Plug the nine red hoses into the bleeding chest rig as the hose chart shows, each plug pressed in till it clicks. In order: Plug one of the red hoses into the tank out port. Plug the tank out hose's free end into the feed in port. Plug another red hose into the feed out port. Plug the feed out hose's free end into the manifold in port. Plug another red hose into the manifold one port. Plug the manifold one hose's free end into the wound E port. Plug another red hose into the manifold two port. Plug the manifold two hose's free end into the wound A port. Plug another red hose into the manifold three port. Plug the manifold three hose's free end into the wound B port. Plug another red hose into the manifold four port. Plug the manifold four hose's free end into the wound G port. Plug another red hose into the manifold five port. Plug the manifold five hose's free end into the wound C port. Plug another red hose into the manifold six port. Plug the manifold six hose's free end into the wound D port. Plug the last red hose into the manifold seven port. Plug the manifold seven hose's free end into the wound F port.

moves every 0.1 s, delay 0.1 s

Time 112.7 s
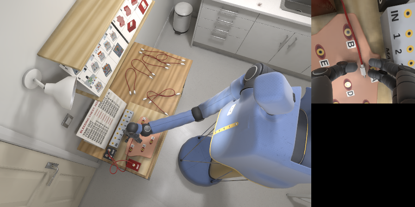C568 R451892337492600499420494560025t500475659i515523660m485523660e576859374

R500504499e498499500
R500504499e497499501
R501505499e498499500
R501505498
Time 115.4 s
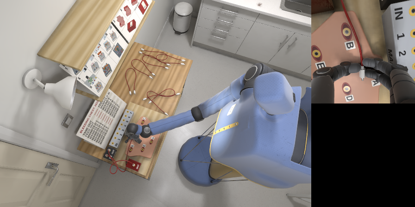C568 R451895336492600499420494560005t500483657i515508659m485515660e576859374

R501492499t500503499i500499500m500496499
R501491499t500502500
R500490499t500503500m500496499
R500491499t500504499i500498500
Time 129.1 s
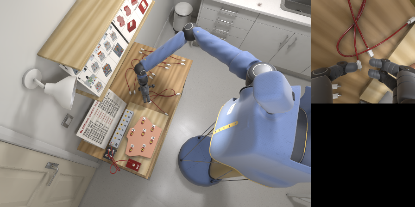C568 R475895424506599485519484403026t500475658i515524660m485523660e556769488

R501506500
hold
hold
hold
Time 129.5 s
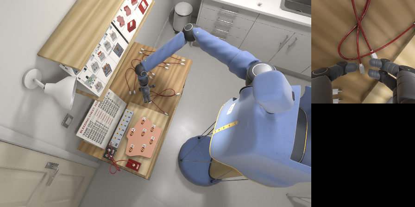C568 R475898425506599486520485403026t500475658i515524660m485523660e556770488

hold
R500500499500499500500
R499502499
R498503498500498500500
R498503498
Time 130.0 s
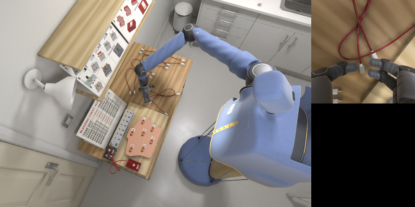C568 R475898425506599486521485403026t500475658i515524660m485523660e556771488

R499503498500499500500
R500503499
R501504499
R501504499
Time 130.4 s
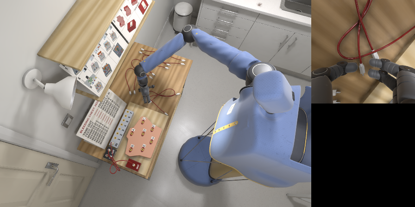C568 R474900425506599486522485404026t500475658i515524660m485523660e555772487

R501504499
R501504499
R501504499
R501504499
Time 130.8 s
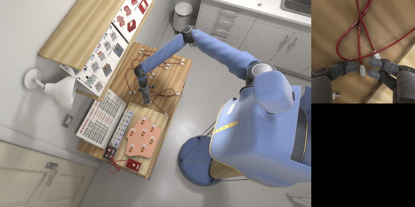C568 R474902425506599486522484404026t500475658i515524660m485523660e554773486

R500504499
R501498499
hold
hold
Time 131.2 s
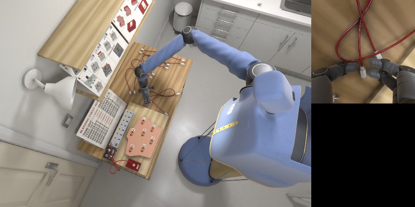C568 R475904425506599486522485404025t500476658i515524660m485523660e554774486

R500499499
hold
Rt500500501
hold
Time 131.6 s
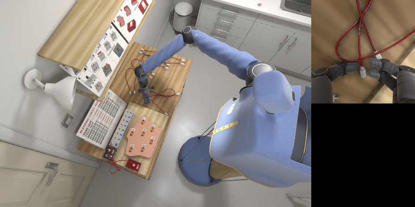C568 R475904425506599486522485404026t500475658i515524660m485523660e555774486

R500499499
hold
Rt500499501
hold
hold
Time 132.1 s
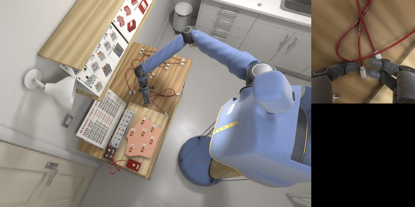C568 R474904425506599486522485404025t500476658i515524660m485523660e554774486

Rt500504500i500495500m500495500
hold
Rt500504500i500495500m500495500
Rt500503500i500495500m500495500
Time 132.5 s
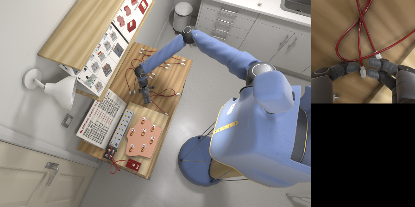C568 R474904425506599486522485404019t500479658i515520660m485520660e554774486

Rt500503500i500495500m500495500
Rt500503500i500495500m500495500
Rt500499500i500495500m500499500
Ri500495500
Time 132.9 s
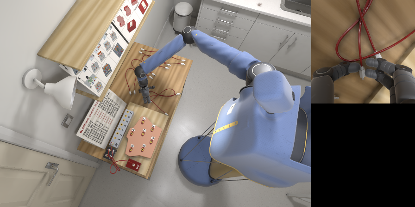C568 R474904425506599486522485404011t500482659i515515660m485515660e554774486

Ri500495500
Ri500495500
Rt500504499i500498499m500496499
Rt500509496i500496497m500492497
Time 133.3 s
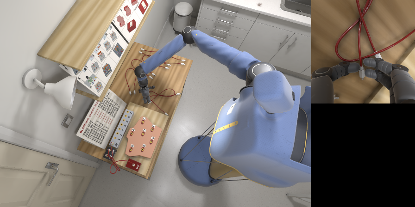C568 R474904425506599486522485404009t500480658i515509660m485515660e554774486

Rt500513494i500493495m500490495
hold
Ri500494497m500490495
hold
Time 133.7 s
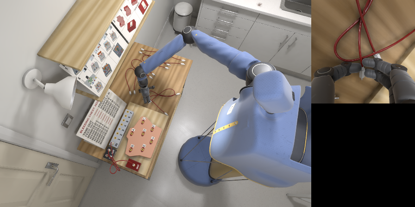C568 R474904425506599486522485404002t500485657i515507658m485513660e554774486

R501499499t500510495i500494497
Rm500489495
R500499499i500493497
Rt500511494i500493496
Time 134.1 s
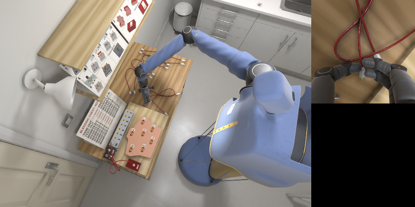C568 R475904425506599486522485404002t500485658i515506659m485513660e555774486

Rm500488495
R501500498i500493496
hold
hold
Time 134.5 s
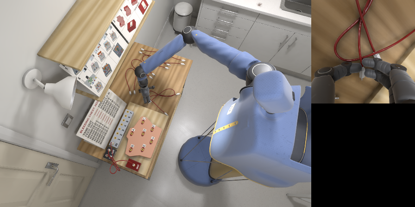C568 R474904425506599486522485404002t500486658i515506659m485513660e555774486

R500499499
R500497499
R500494499
R501492499
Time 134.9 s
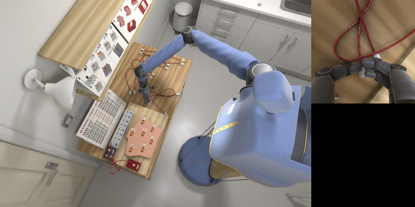C568 R474904425506599486522485404001t500485658i515506659m485513661e555774486

R501490499
R501490499
R501491498
R501494498
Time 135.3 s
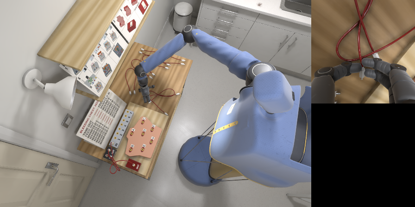C568 R474901425506599486522485404001t500485658i515505659m485513661e555772487

hold
hold
R500497499
R500493499
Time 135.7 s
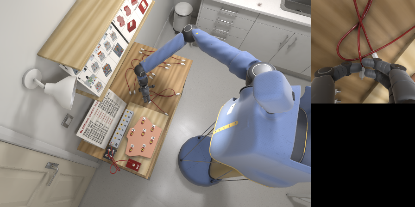C568 R475899425506599486522485404001t500485658i515505658m485513661e555772487

R500486498
R500479498
R501468498501499500500
R501459499502498499500
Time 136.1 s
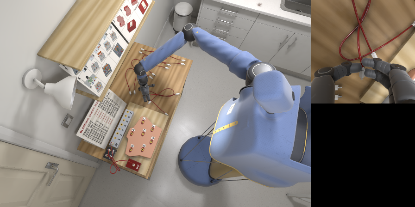C568 R474894425506599486522485404001t500485658i515505658m485513661e555769488

R501449500503496499500e495471505
R500443503504495499500e494466505
R499439506505495499500e494464504
R499440508505495499500e495466503
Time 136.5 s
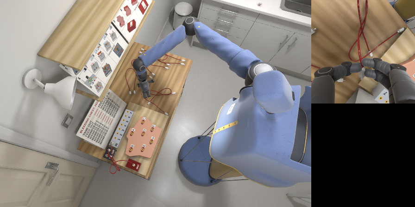C568 R475874426506599490527489404001t500486658i515505659m485513661e555757491

R498440510504497500500e498467504
R497440510503499500500e499465504
R496440511503500499500e498456502
R497440511
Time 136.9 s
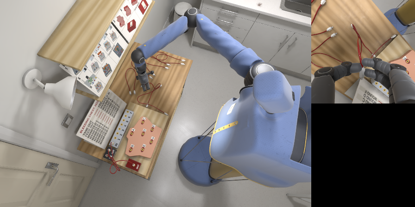C568 R474848430505600496532495405001t500486658i515505659m485513661e555742494

R497438510502502498500e498440498
R498439509503503498500e498435495
R498439509503503498500e500436492
R499440510502503497500e501439489
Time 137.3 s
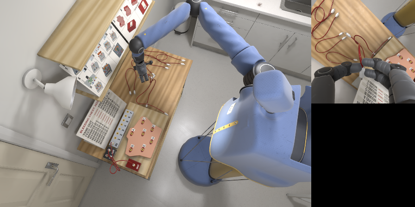C568 R472825435506600499530497405001t500486658i515505659m485513661e555717494

R499438510502503496500e501438485
R499438509502502496500e501437481
R500440508502502496500e502440479
R501441506502502496500e503442476
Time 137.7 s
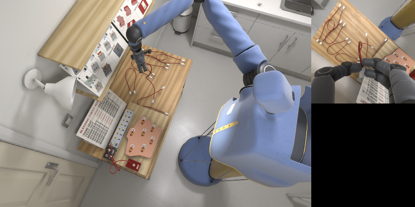C568 R472800439510600501526499403001t500486658i515505659m485513661e557689488

R501450503e503448475
R500461501e504455476
R500475500501500499500e502468482
R501486499e499483488
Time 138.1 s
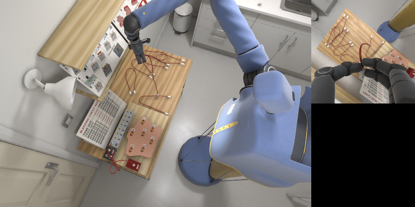C568 R472777442513599503524499403001t500486658i515506659m485513661e560665478

R500494499e498494494
hold
hold
hold
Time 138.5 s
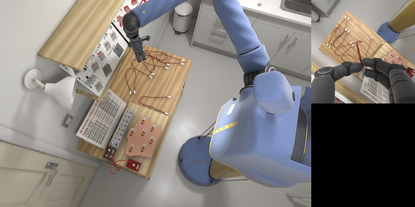C568 R472772443514599503524500403001t500486658i515506659m485513661e560660475

hold
hold
R501497497
R501498496
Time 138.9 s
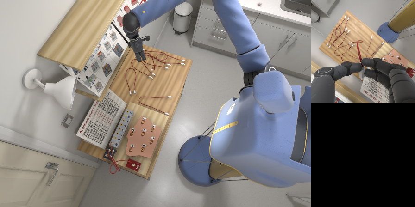C568 R472772442514599503524500403001t500486658i515506659m485513661e561660475

R501498497
hold
hold
hold
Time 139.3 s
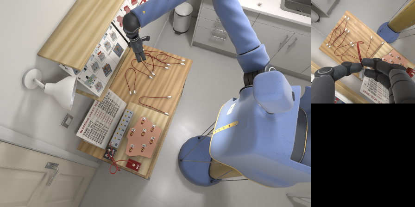C568 R472772442514599503524500403001t500486658i515506659m485513661e560660475

hold
hold
hold
hold
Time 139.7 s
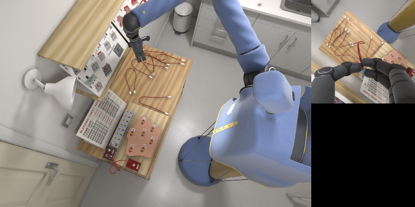C568 R472772442514599503524500403001t500486658i515506659m485513661e560660475

hold
hold
hold
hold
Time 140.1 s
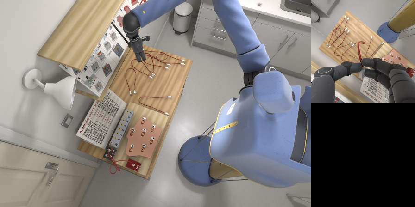C568 R472772442514599503524500403001t500486658i515506659m485513661e560660475

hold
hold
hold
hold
